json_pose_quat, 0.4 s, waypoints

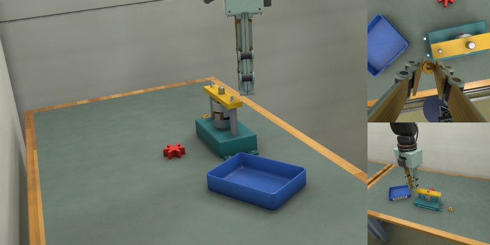R 756 31 181, 1 0 -100, -33 -94 0, 27. Camera 1197 1045 510, -25 -90 -35, -95 30 -10
{"arm": {"position": [0.756, 0.031, 0.181], "rotation": [0.000, 0.985, -0.170, 0.003], "gripper": 0.027}}

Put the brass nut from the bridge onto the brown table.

{"arm": {"position": [0.715, 0.085, 0.083], "rotation": [0.002, 0.937, -0.350, 0.001], "gripper": 0.017}}
